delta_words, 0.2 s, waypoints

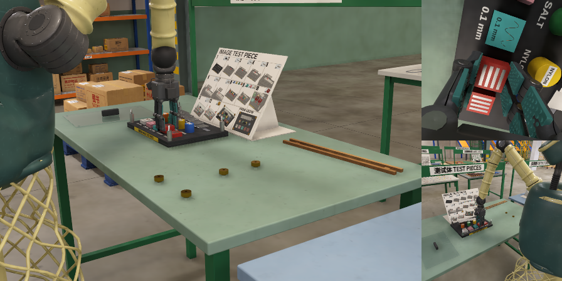R -162 415 1687, -1 100 0, 85 1 52, 37. Base. Camera 466, -1 27 96, 100 3 0

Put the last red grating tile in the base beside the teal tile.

R left 1 down 3 tipaway 0 close 37 B500500500
